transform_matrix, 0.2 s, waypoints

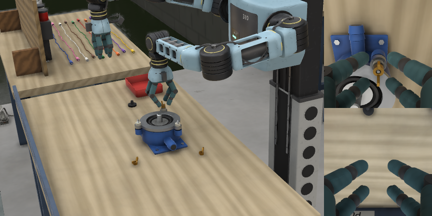R 569 -252 252, 0 0 -100, 0 100 0, 22, tips 19 -19 131, 19 19 131, -19 19 131, -19 -19 131. L 423 -43 108, 0 1 -100, -100 2 0, 20, tips 19 18 131, 19 -18 131, -19 -18 131, -19 18 131. Base. Camera 1001 1622 907, -30 -86 -42, -93 35 -6
right matrix: -1.000 0.001 0.000 0.569 0.001 1.000 0.000 -0.252 0.000 0.000 -1.000 0.252; gripper: 0.022; thumb: 0.019 -0.019 0.131; index: 0.019 0.019 0.131; middle: -0.019 0.019 0.131; ring: -0.019 -0.019 0.131
left matrix: -0.019 -1.000 -0.001 0.423 -1.000 0.019 0.006 -0.043 -0.006 0.001 -1.000 0.108; gripper: 0.020; thumb: 0.019 0.018 0.131; index: 0.019 -0.018 0.131; middle: -0.019 -0.018 0.131; ring: -0.019 0.018 0.131
base: 0.000 0.000 0.000

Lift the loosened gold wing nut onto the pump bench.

right matrix: -1.000 0.001 -0.001 0.568 0.001 1.000 -0.002 -0.252 0.001 -0.002 -1.000 0.252; index: 0.019 0.019 0.132; middle: -0.019 0.019 0.132; ring: -0.019 -0.019 0.132
left matrix: -0.027 -1.000 0.002 0.423 -1.000 0.027 -0.001 -0.043 0.001 -0.002 -1.000 0.106; thumb: 0.019 0.019 0.131; index: 0.019 -0.019 0.131; middle: -0.019 -0.018 0.130
